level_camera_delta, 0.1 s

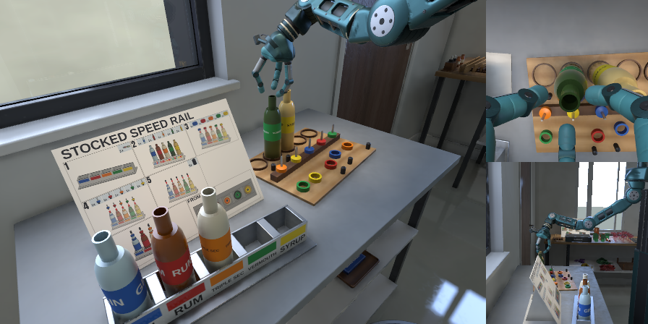R 74 249 832, -17 98 12, 97 14 21, 44, tips 0 -30 153, 26 15 152, -26 15 152. Base. Camera 503, -3 52 85, 100 6 0

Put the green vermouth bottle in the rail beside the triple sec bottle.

R502504500500500500494t500505500i496498500m504498500 B500500500
